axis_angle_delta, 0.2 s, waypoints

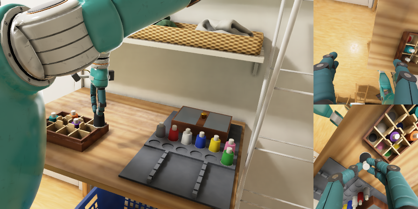R 382 -125 147, 2 2 -100, 76 65 3, 7, tips 0 -14 145, 12 10 146, -12 10 146. L 441 327 209, 0 0 -100, 0 -100 0, 126, tips 0 75 145, 12 -74 147, -12 -74 147. Base. Camera -318 -494 498, 90 22 -38, 27 -96 8

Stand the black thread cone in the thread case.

right position: -0.7 4.2 -0.1; rotation: 0.99 -0.06 -0.09 0.3; gripper: 0.0; thumb: 0.0 0.9 -0.4; index: 0.0 -0.6 -0.3; middle: 0.0 -0.5 -0.2
left position: 0.0 0.0 0.0
